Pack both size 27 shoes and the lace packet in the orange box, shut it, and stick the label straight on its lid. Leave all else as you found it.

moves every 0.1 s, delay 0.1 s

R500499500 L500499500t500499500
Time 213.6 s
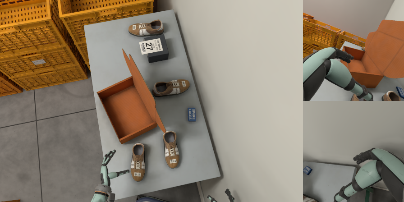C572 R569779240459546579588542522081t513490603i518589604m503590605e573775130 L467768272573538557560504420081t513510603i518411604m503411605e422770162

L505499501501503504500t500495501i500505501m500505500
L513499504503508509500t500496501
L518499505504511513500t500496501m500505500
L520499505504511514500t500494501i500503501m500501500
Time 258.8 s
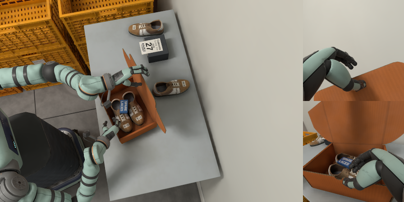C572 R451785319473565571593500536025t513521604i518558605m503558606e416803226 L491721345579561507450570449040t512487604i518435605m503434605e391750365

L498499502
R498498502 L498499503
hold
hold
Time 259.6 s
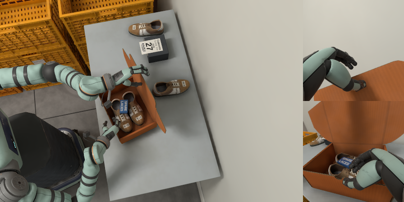C572 R451786319473565571593500536024t513521604i518558605m503557605e415804226 L491724345580559509453572449039t512486604i518435605m503435605e391752366

R500517500t500504500i500496500m500495500 L493508496506494485500t500496500i500504500m500504500
R499510500t500504500i500496500m500496500 L489503494506494485500t500497500i500504500m500505500
Rt500504500i500496500m500496500 L485502493506494484500t500499501i500498501m500504501e497513498
Rt500504500i500496500m500496500 L484502493507495483500m500505500e496513502
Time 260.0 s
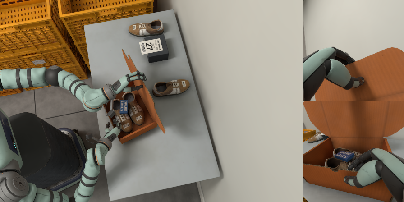C572 R452793319473565571593500536013t513527604i518553605m503550605e411807225 L489729344590539521474584453027t513479604i518440605m503439605e389762365

Rt500504500i500496500m500496500 L485504494508498483500t500497500m500501500
Rt500504500i500496500m500496500 L487506495509501484500t500495500
Rt500504500i500495500m500495500 L489507497509503484500t500495500
Rt500505500i500495500m500501500 L490509498510504485500t500495500
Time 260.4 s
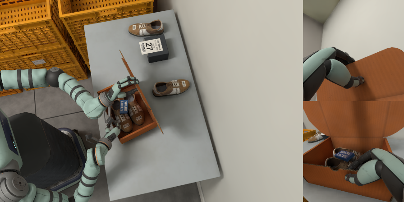C572 R451794319473565571593500536003t513531604i518548605m503546605e411807225 L483730341595513527498593463027t513478605i518437606m503439606e387768368

Rt500499500i500495500 L491511498511505488500t500494499m500502499
Rt501509497i499495498m500495498 L492515499512508494500m500502499
Rt502518492i499489494m501490496 L493520500513509501500t499495500i500502499e490499528
Rt503526487i499484491m501489495 L496526501509507506500i500499499m500502499e491500523
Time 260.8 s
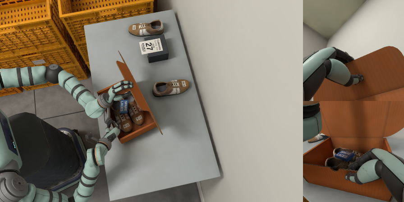C572 R451793319473565571593500536000t513533605i518545606m503547605e411807225 L479734339598493518511597479027t514473604i518431606m503434606e384772375

L500528502504505510500t500501500
Ri499485492m500490495 L504526503501503512500t501493497i499506500m500505499
L506523504500502513500t501491496i499508500m500508498
L508520505499502514500t501490496i499508500m500510498
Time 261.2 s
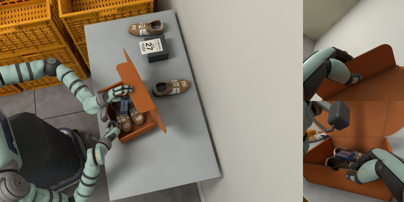C572 R451793319473565571593500536000t513535604i516544605m504545605e411807225 L478745339599504510498599487027t513470604i518430605m503431606e380773382

L509516505498502514500t501490496i500508499m500510498
L506508504499501509500t500495498i500505500m500507499
L502502502t498519504i501504500m500507500
Lt498524505m500508500
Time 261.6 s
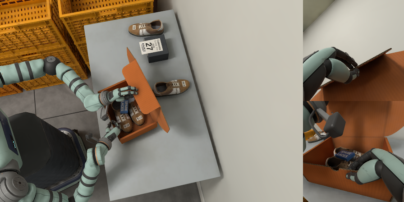C572 R451794319473565571593500536000t513535604i518544605m504545605e411807225 L481753340598520507481597486009t514459600i517439605m503435605e379772384

Lt499520504i500502500m501509500
Lt500507501m501510499
Lm501510498
Lm500510498
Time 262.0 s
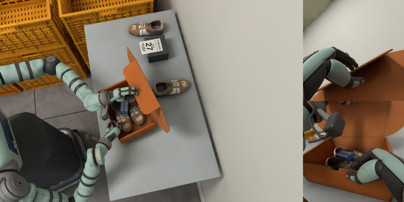C572 R451794319473565571593500536000t513535604i518544605m504545605e411807225 L482753340598520507481597486028t513480605i518442605m504438606e379772384

Lm500509498
hold
hold
Lm500507497
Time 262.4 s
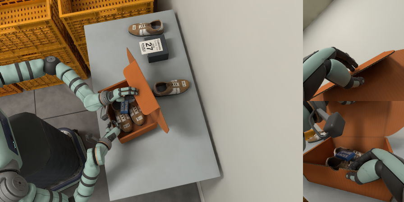C572 R451794319473565571593500536000t513535604i518544605m504545605e411807225 L482753340598521507481597486025t513480604i518442605m504442606e379772384

hold
Rt502513495i499492497m500494497 L498490500
Rt499500500i500499500m500499500 L494474497499501500500e503487504
Rt500499500i500501500m500501500 L495461498496500500500m500503499e506481501
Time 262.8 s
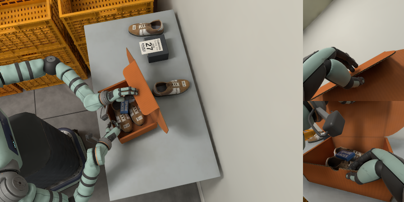C572 R451794319473565571593500536000t513534604i518544605m504545605e411807225 L481751340598521507480597486024t513480604i518442605m504445604e379772384

Rt500499500i500501500m500502500 L502454501491497502500e510481491
Rt500499499i500502499m500502499 L497455499491496503500m500499500e510485489
Rt500498500i500503500m500503500 L481462491494498504500m500495501e505491496
Rt500491500i500509500m500508500 L469474491m500495502e499498503
